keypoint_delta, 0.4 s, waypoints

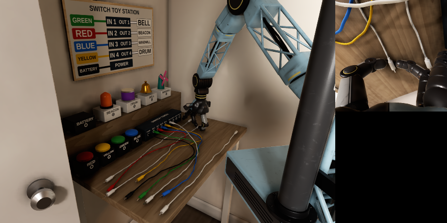R 174 524 1129, -2 100 5, -39 -6 92, 22, tips 0 -24 157, 30 121 160, 0 22 160, -30 124 157. Base. Camera 528, 0 35 94, 100 0 0

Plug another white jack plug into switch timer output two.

R501500502499499504502499496t500502501i500504497m500496500r500499500
